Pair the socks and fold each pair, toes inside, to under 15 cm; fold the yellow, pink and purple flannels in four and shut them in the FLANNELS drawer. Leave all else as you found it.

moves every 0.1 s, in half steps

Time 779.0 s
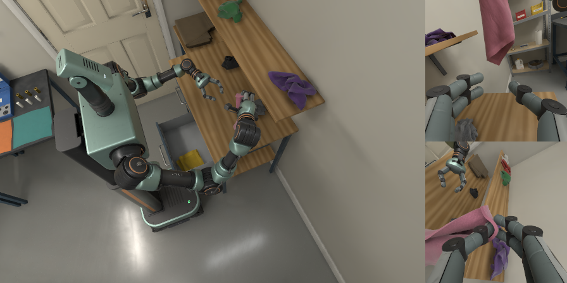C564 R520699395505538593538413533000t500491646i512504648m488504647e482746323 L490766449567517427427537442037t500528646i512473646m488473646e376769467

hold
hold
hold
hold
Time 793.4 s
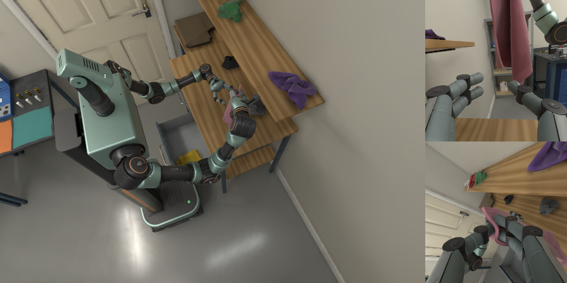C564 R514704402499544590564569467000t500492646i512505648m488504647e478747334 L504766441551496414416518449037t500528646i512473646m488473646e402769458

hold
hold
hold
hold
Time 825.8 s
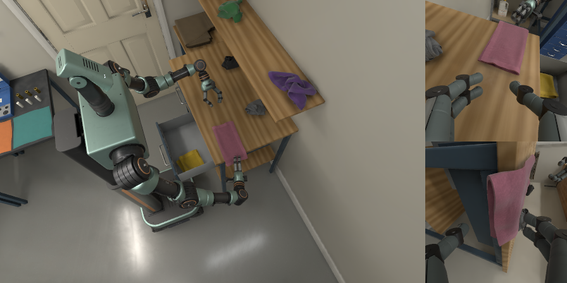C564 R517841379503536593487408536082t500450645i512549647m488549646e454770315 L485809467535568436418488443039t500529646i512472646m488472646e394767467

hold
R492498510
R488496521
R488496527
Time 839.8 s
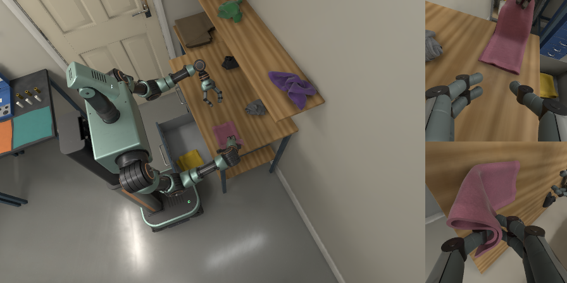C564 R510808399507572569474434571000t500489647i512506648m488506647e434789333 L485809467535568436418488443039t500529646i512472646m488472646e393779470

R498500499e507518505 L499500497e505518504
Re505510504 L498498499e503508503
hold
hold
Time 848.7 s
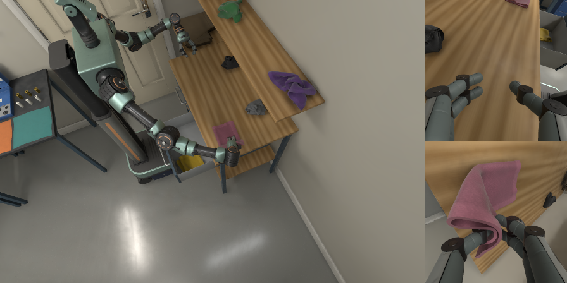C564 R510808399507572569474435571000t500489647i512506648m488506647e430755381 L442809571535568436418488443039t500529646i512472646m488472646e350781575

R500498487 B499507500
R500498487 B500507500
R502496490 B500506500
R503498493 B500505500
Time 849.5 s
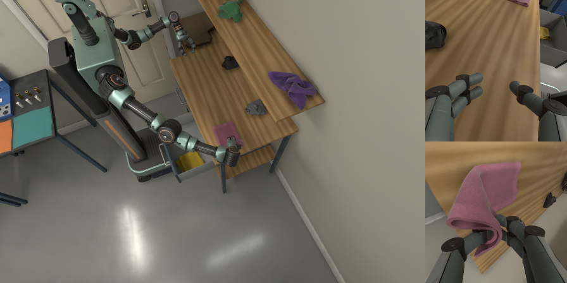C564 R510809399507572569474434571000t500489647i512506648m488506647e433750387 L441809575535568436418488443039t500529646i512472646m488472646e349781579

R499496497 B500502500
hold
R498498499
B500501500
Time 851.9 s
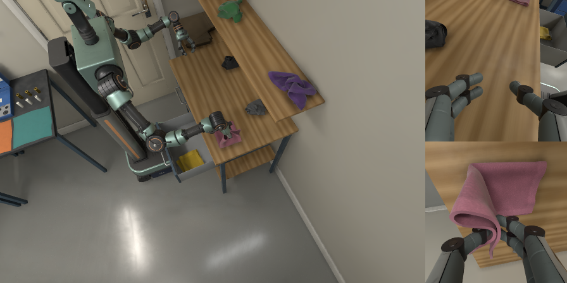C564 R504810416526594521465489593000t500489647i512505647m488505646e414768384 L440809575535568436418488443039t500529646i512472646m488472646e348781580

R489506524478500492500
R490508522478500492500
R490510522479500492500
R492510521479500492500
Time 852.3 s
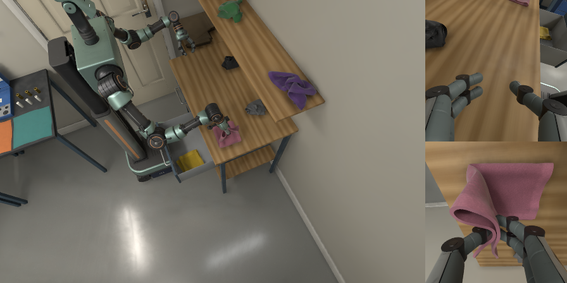C564 R503813421531595506465505594000t500489647i512505647m488505646e412774391 L440809575535568436418488443039t500529646i512472646m488472646e348781580

R493510519479500492500
R493510519479500492500
R491512518479500492500
R490514520479500492500
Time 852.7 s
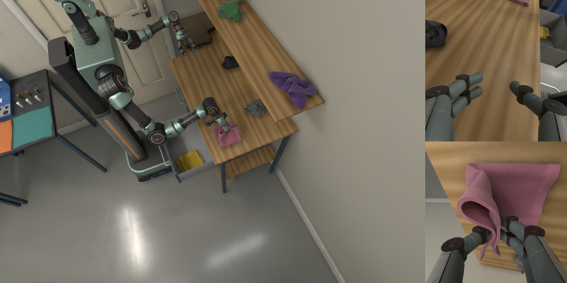C564 R502815424536593492466521592000t500489647i512505647m488505646e409781400 L440809575535568436418488443039t500529646i512472646m488472646e348781580

R492512521479500492500
R493512519479500492500
R493514514478500492500
R493516514478500492500
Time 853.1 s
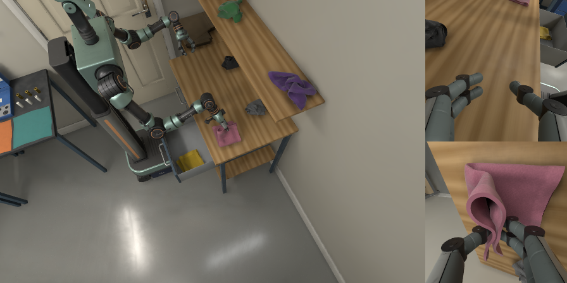C564 R501818428541588478468537587000t500489647i512505647m488505646e405786412 L440809575535568436418488443039t500529646i512472646m488472646e348781580

R493514512478500492500
R493514512478500492500
R494514515478500492500
R494514515478500492500
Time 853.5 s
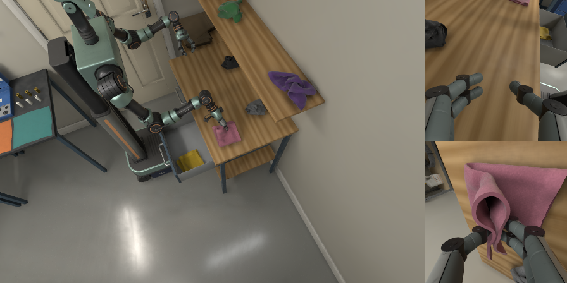C564 R500821430546581464470552580000t500489647i512505647m488504646e400790423 L440809575535568436418488443039t500529646i512472646m488472646e348781580

R493514512478500492500
R493512512478500490500
R493512512478500492500
R494510511478500492500
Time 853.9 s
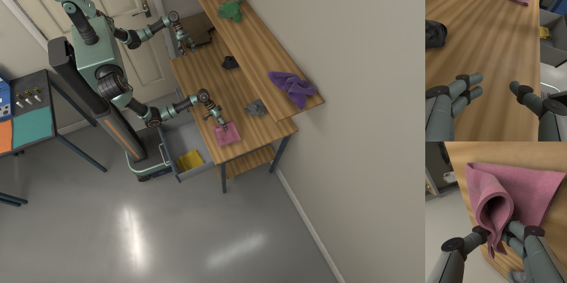C564 R499824433550572452473566570000t500489647i512505647m488504646e396791433 L440809575535568436418488443039t500529646i512472646m488472646e348781580

R497508507479500492500
R497508507480500490500
R497508509480500490500
R495508509483500494500
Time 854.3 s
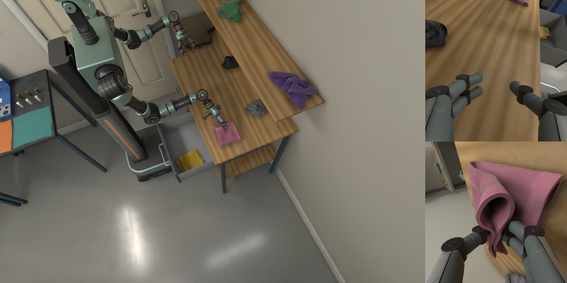C564 R499826435554561442478577560000t500489647i512505647m488504646e393791439 L440809575535568436418488443039t500529646i512472646m488472646e348781580

R497502503491500497500
hold
hold
hold
hold
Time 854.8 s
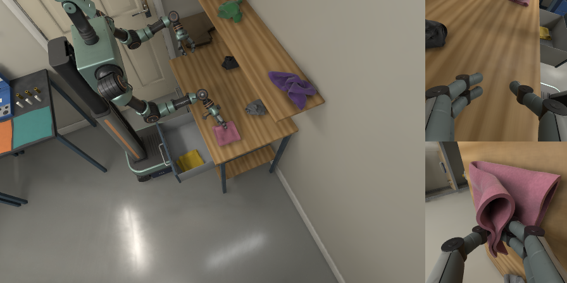C564 R499826435555559440478579558000t500489647i512505647m488504646e392791441 L440809575535568436418488443039t500529646i512472646m488472646e348781580

R496498505502500501500
R494498511504500501500
R493498512506500502500
R495498513506500502500
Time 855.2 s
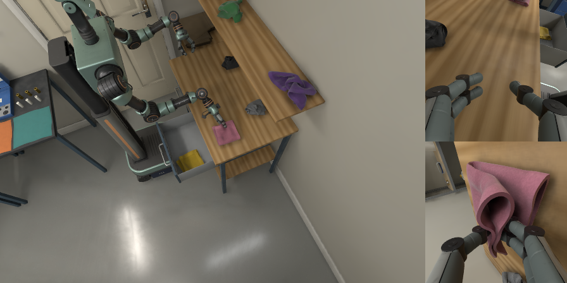C564 R498826437554561442477577560000t500489647i512505647m488504646e392791442 L440809576535568436418488443039t500529646i512472646m488472646e348781580

R495498513506500502500
R493498512506500502500
R493498512506500502500
R494500511506500502500
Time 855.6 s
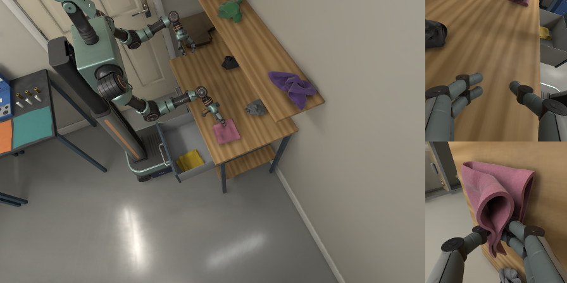C564 R497826440553564445476574563000t500489647i512505647m488504646e391791443 L440809576535568436418488443039t500529646i512472646m488472646e348781580

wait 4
Rt500524487i500484492m500486493
Rt500512493i500496496m500497497
Rt500498497i500509499m500509500
Rt500492499i500513500m500513501
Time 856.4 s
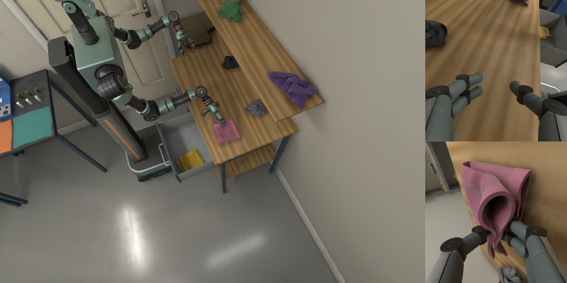C564 R497827441553565445476573564002t500488646i512507646m488507645e391791443 L440809576535568436418488443039t500529646i512472646m488472646e348781580

Rt500491500i500513501m500513501
Ri500508501m500508501
R498498499t500498500i500503500m500503500
hold
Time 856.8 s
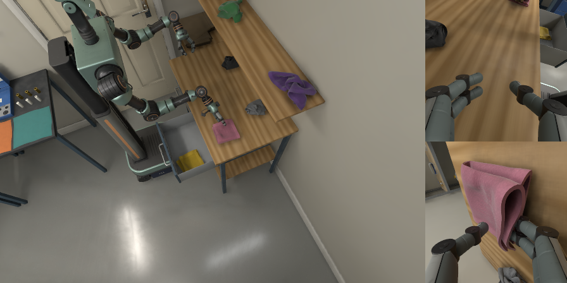C564 R497827441553565445476573563022t500480646i512519647m488519647e391791443 L440809576535568436418488443039t500529646i512472646m488472646e348781580

R499496497i500499500m500499500
hold
R500494496
R500494496
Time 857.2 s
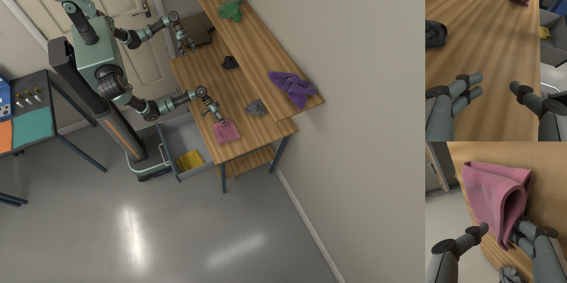C564 R497826441553565445476573564021t500480646i512518647m488518647e391791443 L440809576535568436418488443039t500529646i512472646m488472646e348781580

R499494497
R498494499
R496494505504500500500
R493494512510500502500
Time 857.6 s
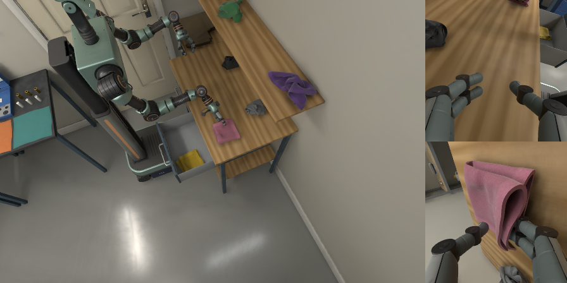C564 R497825441553565446476573564021t500480646i512518647m488518647e391791443 L440809576535568436418488443039t500529646i512472646m488472646e348781580

R491496518513500505500
R490496520513500505500
R492498521513500505500
R490498520513500505500
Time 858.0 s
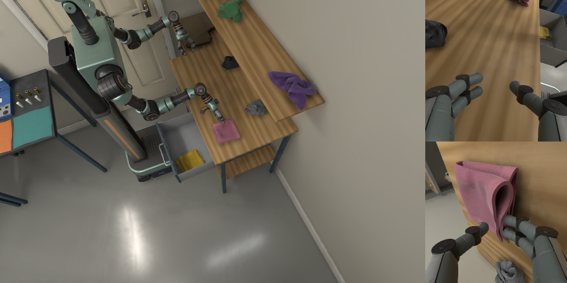C564 R495825445551572452474566571021t500480646i512518647m488518647e391791444 L440809576535568436418488443039t500529646i512472646m488472646e348781580

R490498520513500505500
R490498520515500506500
R490498520515500506500
R490498520513500505500
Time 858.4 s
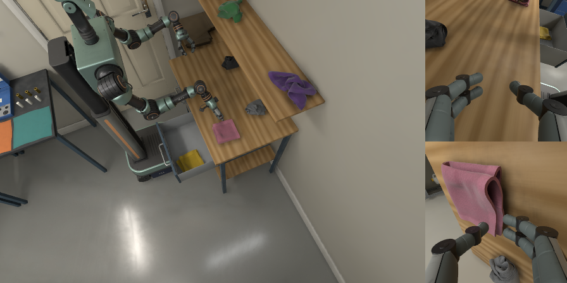C564 R493825450548578460471557577021t500480646i512518647m488518647e391790445 L440809576535568436418488443039t500529646i512472646m488472646e348781580

R492498516509500503500
hold
R498498499502500501500
hold
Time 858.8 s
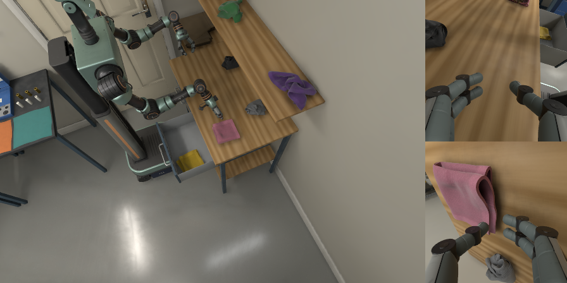C564 R492825453547581463470553579021t500480646i512518647m488518647e391790446 L440809576535568436418488443039t500529646i512472646m488472646e348781580

hold
R503494493506512500500t500492500i500509500m500509500
R504488489512526502500t500490500i500510500m500510500
R507484486516532504500m500509500
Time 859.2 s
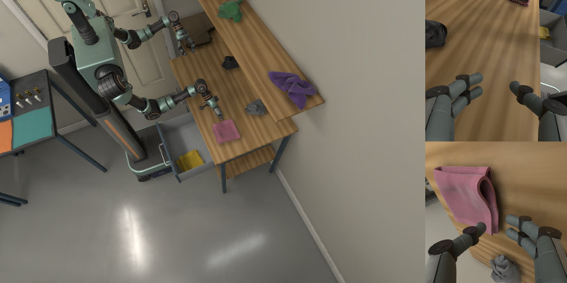C564 R493824452543582463477550584033t500474646i512524647m488524647e394790445 L440809576535568436418488443039t500529646i512472646m488472646e348781580

R506484485516532504500
R506486485515530501500i500502500
R505486487515532501500
R505484487516532502500
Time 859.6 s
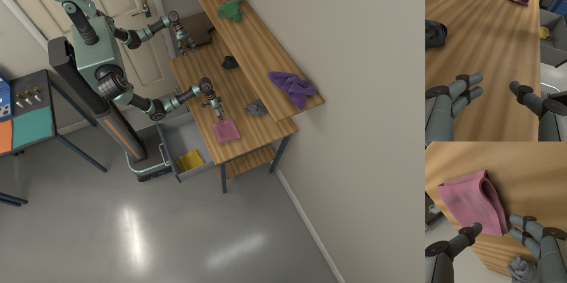C564 R494821449533587464497539592041t500470646i512528647m488528647e402787442 L440809575535568436418488443039t500529646i512472646m488472646e348781580

R505484487516530504500
R506486485516530504500
R506486485516532504500
R506484485516532502500
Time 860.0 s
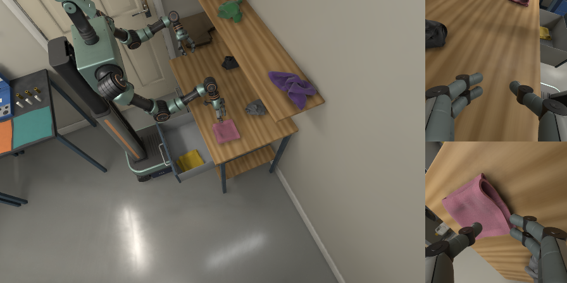C564 R495819446523592468518529594041t500470646i512528647m488529647e409785438 L440809575535568436418488443039t500529646i512472646m488472646e348781580

R506484485515530501500
R506486485514530503500
R506486485516532504500
R506492483516532502500
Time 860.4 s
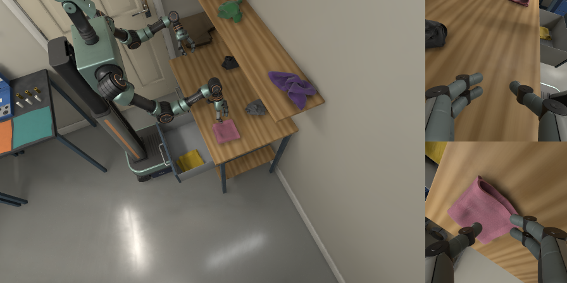C564 R497816444515595474539519590041t500470646i512528647m488529647e416782434 L440809575535568436418488443039t500529646i512472646m488472646e348781580

R507500481516530502500
R507506481515530501500
R507504481514532503500
R507506481516530504500
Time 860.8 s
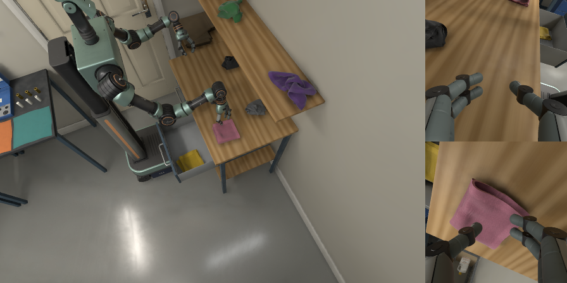C564 R498817440508598481558511581041t500470646i512528647m488529647e420779428 L440809575535568436418488443039t500529646i512472646m488472646e348781580

R507504481516530502500
R508504479516530502500
R506504479516532502500
R505504481515532501500
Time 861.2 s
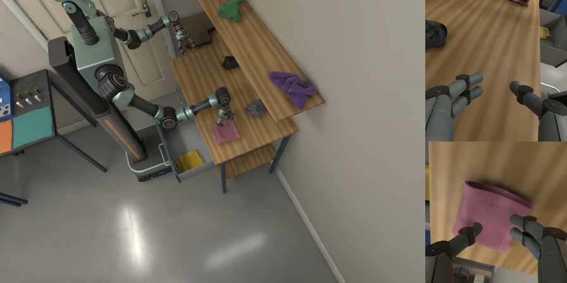C564 R500818436503600492575503566041t500470646i512528647m488529647e423777421 L440809575535568436418488443039t500529646i512472646m488472646e348781580

R505506481514532503500
R507506481516530502500
R507506481516530502500
R505506481516530502500
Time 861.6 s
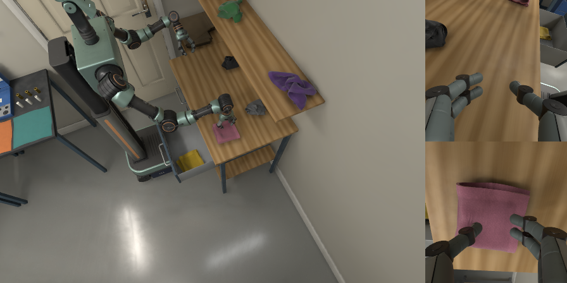C564 R502820433501600503588498548041t500470646i512528647m488529647e424774415 L440809575535568436418488443039t500529646i512472646m488472646e348781580

R505504481514530503500
R502502488508518501500
hold
hold
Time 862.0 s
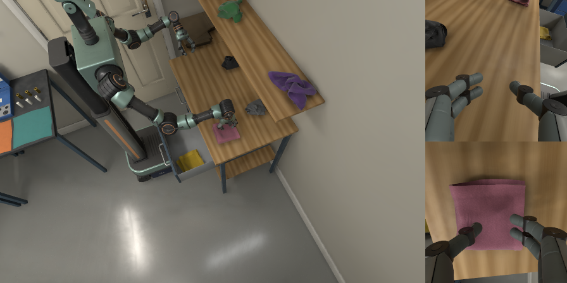C564 R503821431500600509594497535041t500470646i512528647m488529647e425773411 L440809575535568436418488443039t500529646i512472646m488472646e348781580

R498496499500500500500
R498500499
R500510500
R500522500
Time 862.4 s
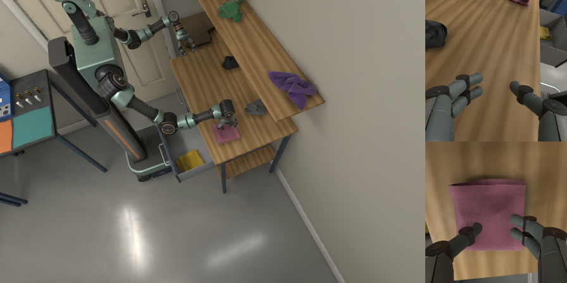C564 R503822431500600509594497535041t500470646i512528647m488529647e425773411 L440809575535568436418488443039t500529646i512472646m488472646e348781580

R502528501
R503528499
R502520501
R498514499
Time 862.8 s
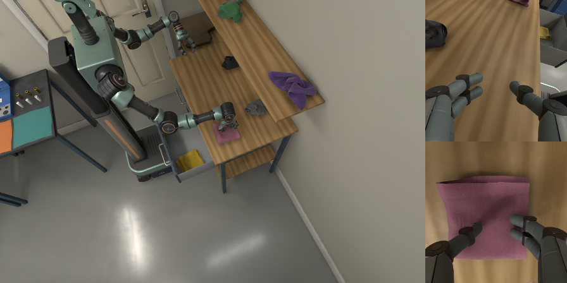C564 R504828431500600509594497535041t500470646i512528647m488529647e425773412 L440809575535568436418488443039t500529646i512472646m488472646e348781580

R498510499
R498510499
R497510501
R498510499
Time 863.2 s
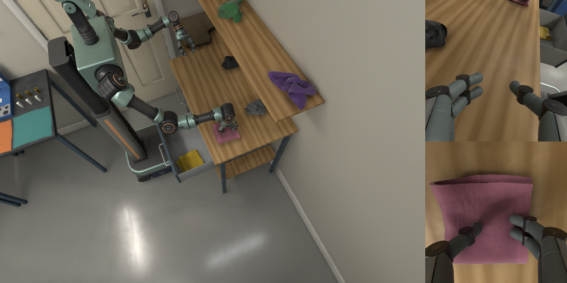C564 R504830431500600509594496535041t500470646i512528647m488529647e425774413 L440809575535568436418488443039t500529646i512472646m488472646e348781580

R496508499
hold
hold
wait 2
B498500500
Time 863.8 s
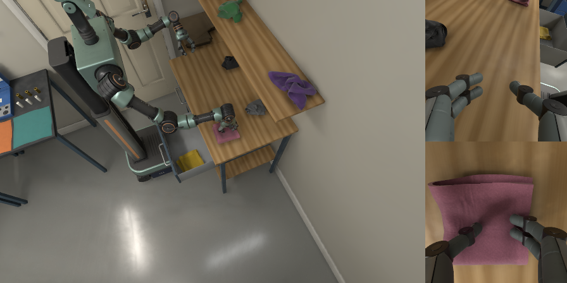C564 R504830431501600509594496535041t500470645i512528647m488529646e425774413 L440809575535568436418488443039t500529646i512472646m488472646e348781580

B497500500
R496504499 B496500500
B495500500
Rm500499500 B493500500
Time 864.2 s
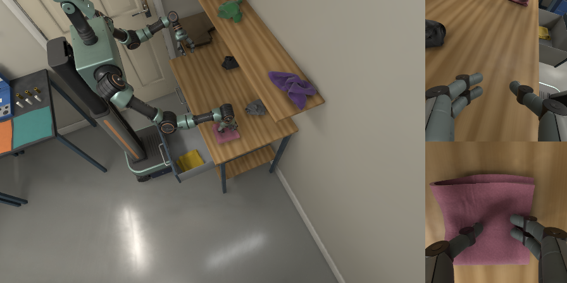C564 R503830430501600509594496535040t500472645i512529647m488529647e423774413 L439809575535568436418488443039t500529646i512472646m488472646e347781579

B492500500
Rt500498501m500498500 B492500500
Rt500497501i500499500 B491500500
B490500500
